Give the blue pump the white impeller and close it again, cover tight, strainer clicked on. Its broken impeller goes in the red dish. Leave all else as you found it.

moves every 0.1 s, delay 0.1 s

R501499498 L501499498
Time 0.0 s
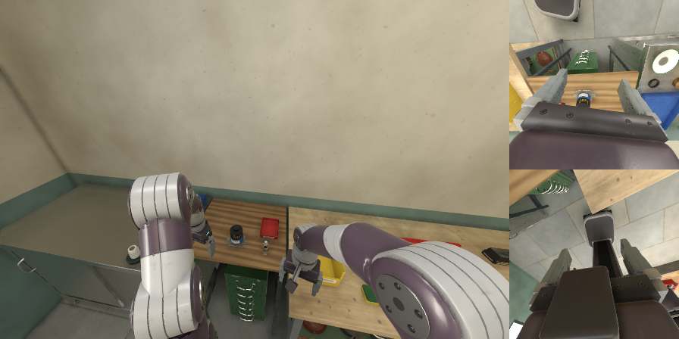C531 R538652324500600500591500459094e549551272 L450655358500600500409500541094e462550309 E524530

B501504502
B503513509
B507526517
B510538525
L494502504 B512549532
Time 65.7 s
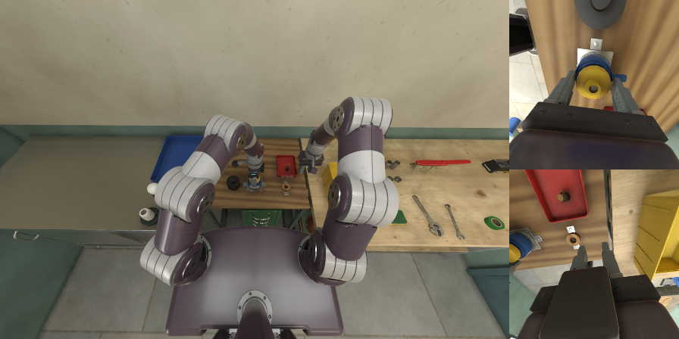C558 R563675359500600500600500500029e557562319 L503692360500600500501500600067e485578323 E500557

L499499499500440500500
L499499499501440500500
L499499499500441500500
L500499498500440500500
L500498499500440500500
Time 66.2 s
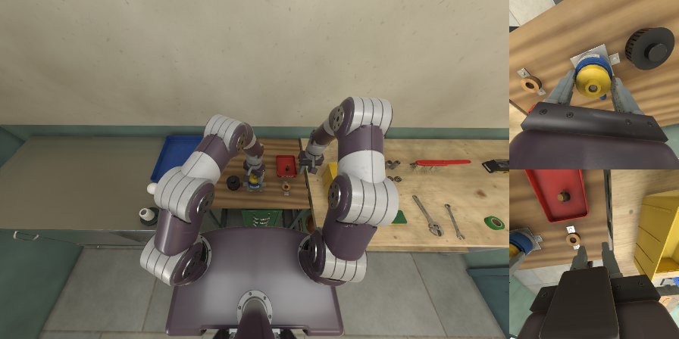C558 R564675359500600500600500500029e557562319 L503692359500600500412500547067e485578323 E500557

L499498499500441500500
L499499499500440500500
L499499499500441500500
L499499499500443500500
L499499499500451500500
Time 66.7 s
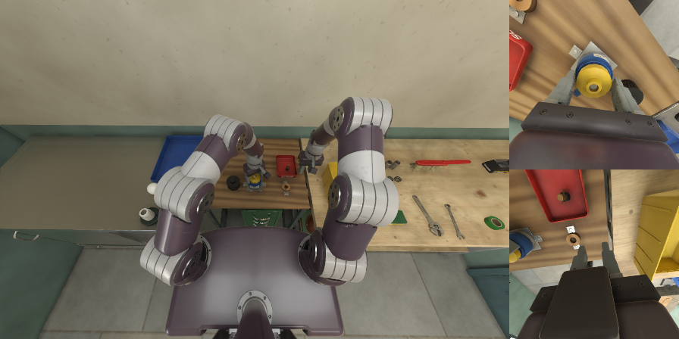C558 R564675359500600500600500500029e557562319 L503692359500600500417500444067e485578323 E500557

L500499499500462501500
L500499499501479500500
L499499499501493500500
hold
hold
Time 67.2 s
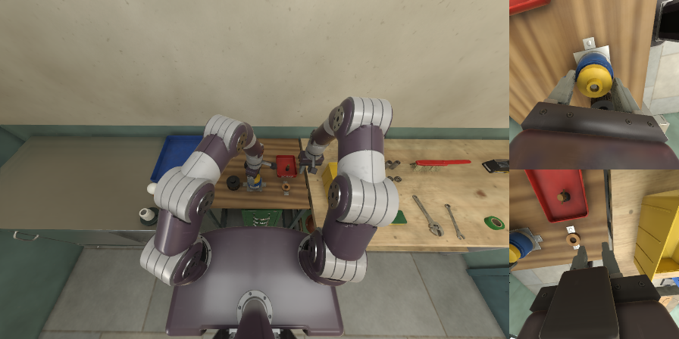C558 R563675359500600500600500500029e557562319 L503692359500600500460500409067e485578323 E500557

L500499499500500500480
hold
hold
hold
L499499499500503500500
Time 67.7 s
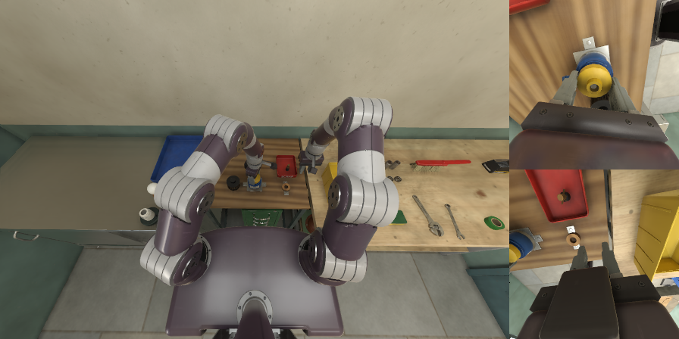C558 R564675359500600500600500500029e558562319 L503692359500600500460500409057e485578323 E500557

L499499499500515500500
L499499499500528500500
L499499499500541500500
L499499499500550499500
L499499499500554500500
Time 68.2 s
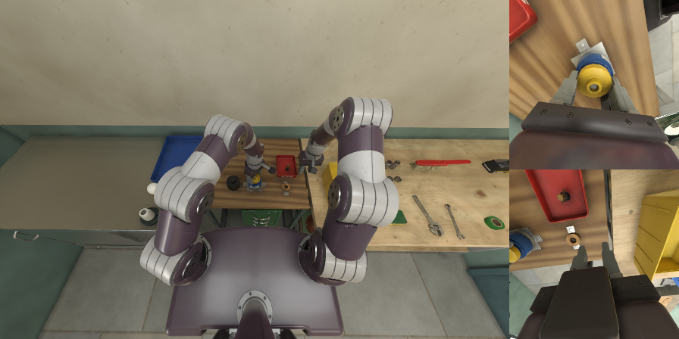C558 R563675359500600500600500500029e557562319 L503692359500600500429500429057e485578323 E500557

L499499499500554500500
L499499499500554500500
L499499499499554500500
L499499499499554500500
L499499499500554500500
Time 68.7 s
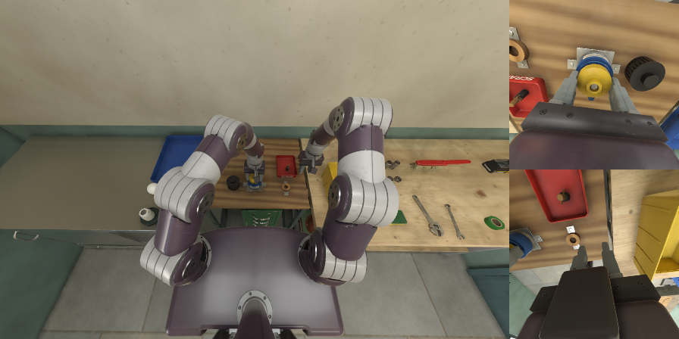C558 R563675359500600500600500500029e557562319 L503692360500600500402500519057e485578323 E500557

L498499499500554499500
L498499499499554499500
L498499499499555500500
R498499499 L498499499499554500500
L498499499499554500500
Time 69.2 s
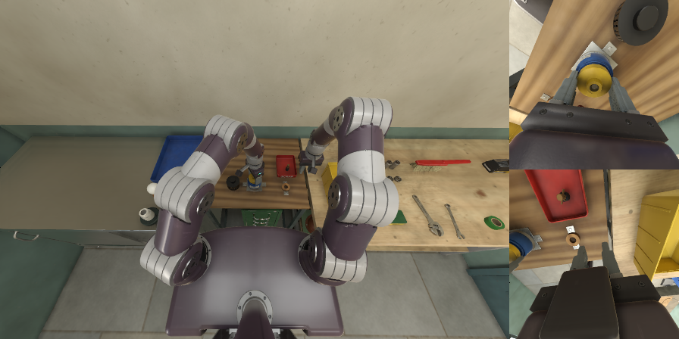C558 R563675360500600500600500500029e557562319 L503692360500600501462499593057e484578323 E500557

L498499500499555500500
L498499500499555500500
L498499500499554500500
L498499500499554500500
L498499500500554501500
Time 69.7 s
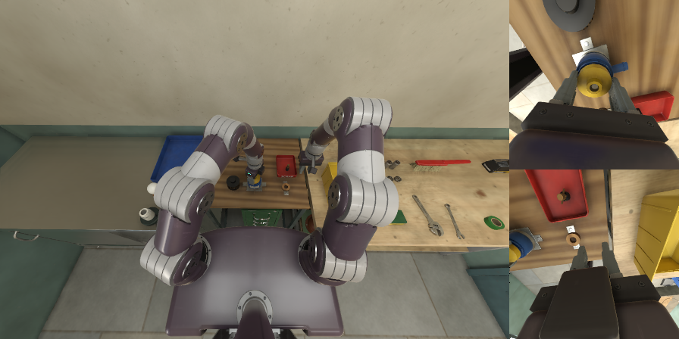C558 R563675360500600500600500500029e557562319 L503692360501600500556499583057e485578324 E500557

L498499500500554501500
L498499500500552501500
L498499501500545501500
L498499501500535501500
L498499501500519500500
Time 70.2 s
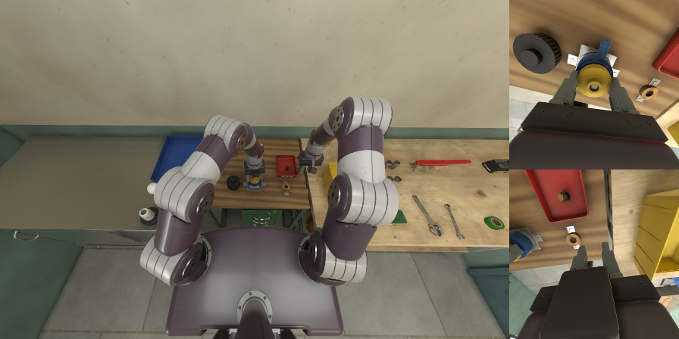C558 R563675360500600500600500500029e557562319 L503692359500600500600500504057e485578323 E500557

hold
hold
L499499499500500500500
hold
hold
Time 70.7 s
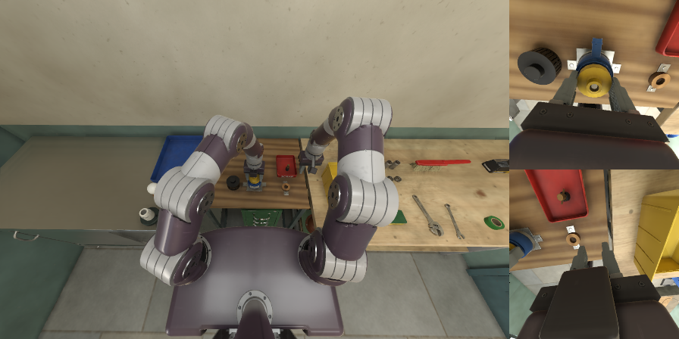C558 R563675360500600500600500500029e557562319 L503692359500600499599500487057e484578324 E500557

hold
hold
L499499499500500500510
hold
hold
hold
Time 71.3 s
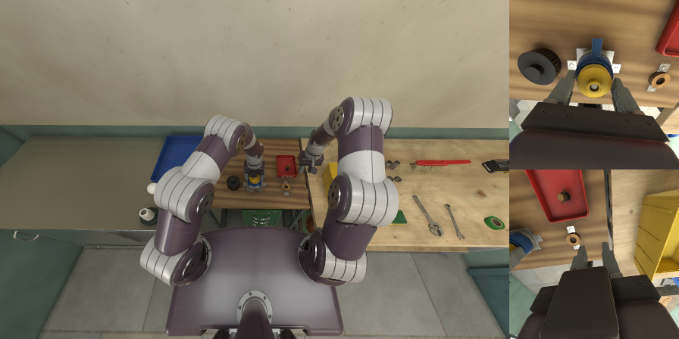C558 R563675359500600500600500500029e557562319 L503692359501600499599499487067e485578323 E500557

L499499500501493500500
L499499500501479501500
L499499500500464501500
L499499500500451500500
L499499499500444500500
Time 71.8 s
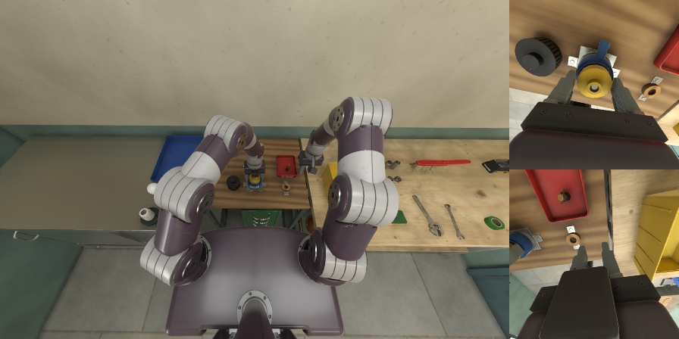C558 R563675359500600500600500500029e557562319 L503692359500600500599500515067e485578323 E500557

L499499499500441500500
L499500499501440500500
L499500499501440501500
L500499499500440500500
L500499499500440500500
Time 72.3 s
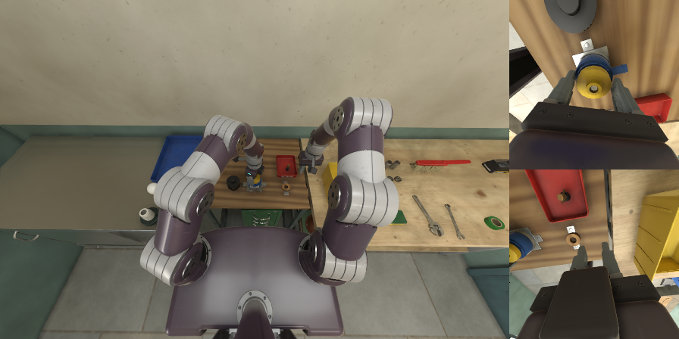C558 R563675359500600500600500500029e557562319 L503692359500600500536500593067e485578323 E500557

L499499499500440500500
L499499499500441500500
L499499499500441500500
L499500499500440500500
L499500499500440500500
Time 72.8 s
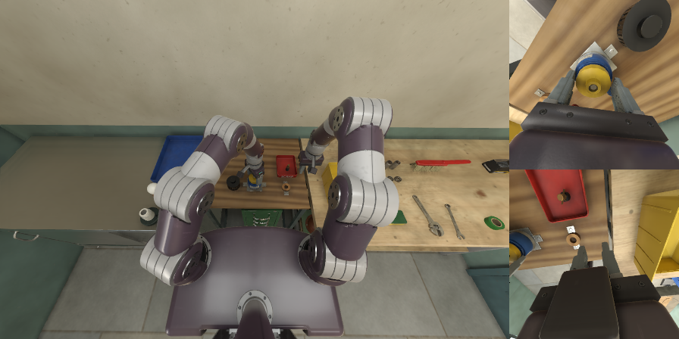C558 R563675359500600500600500500029e557562319 L503692360500600500435500576067e485578323 E500557

L499499499500440500500
L500499499500440500500
L500499499500441500500
L499499499501441500500
L499499499501440500500
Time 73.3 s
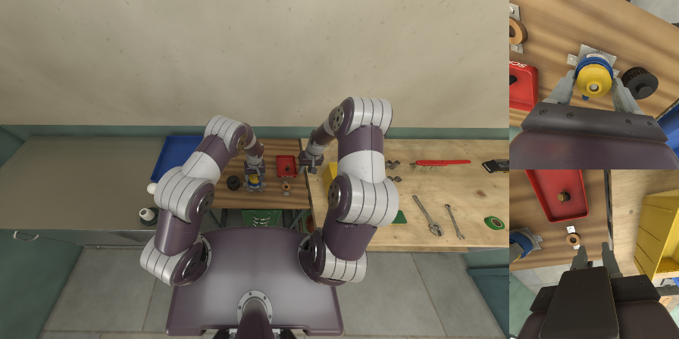C558 R563675359500600500600500500029e557562319 L503692360500600500403500477067e485578323 E500557

L499499499500445500500
L499499499500454500500
L499499499500468500500
L500500499500484500500
hold
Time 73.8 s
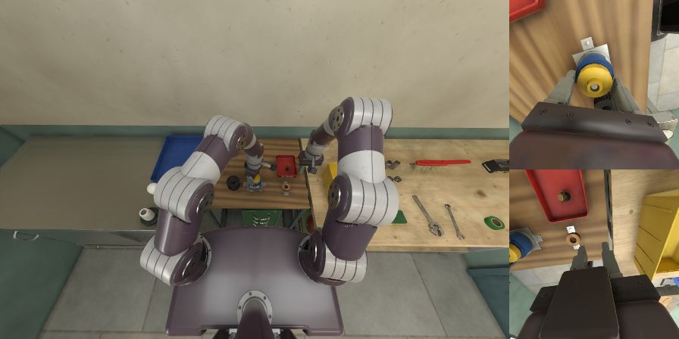C558 R563675359500600500600500500029e557562319 L503692360500600500456500410067e485578323 E500557

L499499499
hold
L499499498500500500480
hold
hold
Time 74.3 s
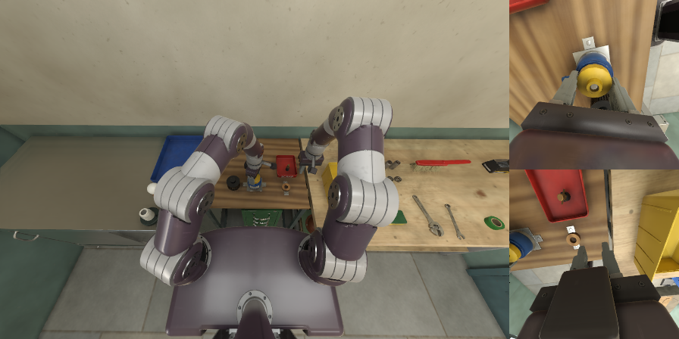C558 R563675359500600500600500500029e557562319 L503692359500600499460499408057e485578323 E500557

hold
L500499500501506500500
L500499500501519500500
L500499499500533500500
L500499499500544499500
L500499499500551499500
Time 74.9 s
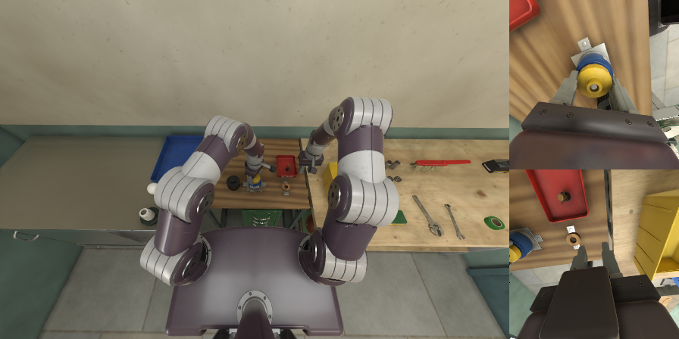C558 R563675359500600500600500500029e557562319 L503692360499600500438499422057e485579323 E500557

L499499499500554499500
L499499499500554499500
L499499499500554499500
L499499499500555499500
L499500499500554499500
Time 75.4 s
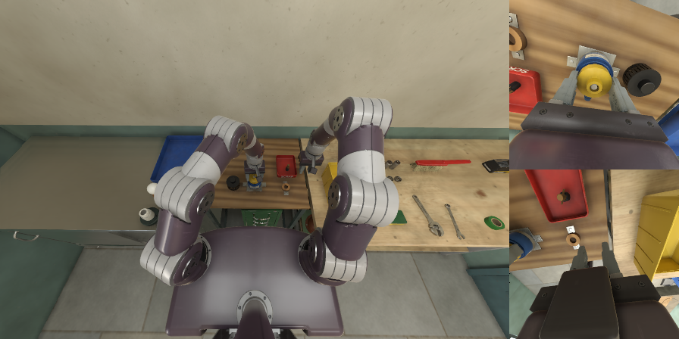C558 R563675359500600500600500500029e557562319 L503692360499600500400499506057e485579323 E500557

L499500499500554499500
L498500499499554499500
L498500499499554499500
L498500499499554499500
L498500499499554499500
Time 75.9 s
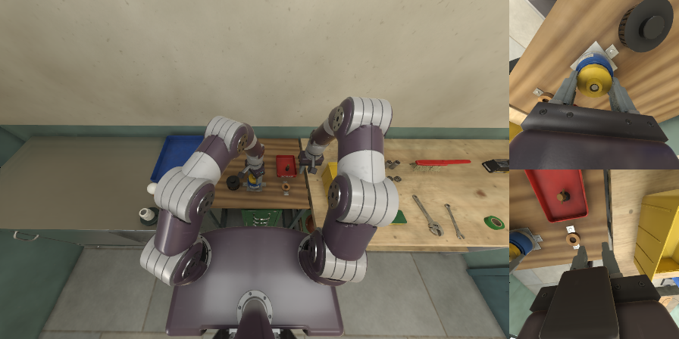C558 R563675360500600500600500500029e557562319 L503692360499600501450499586057e485579323 E500557

L498500499499554499500
L498500499499554500500
L498500500499554500500
L498500500499554500500
L498500500499554500500
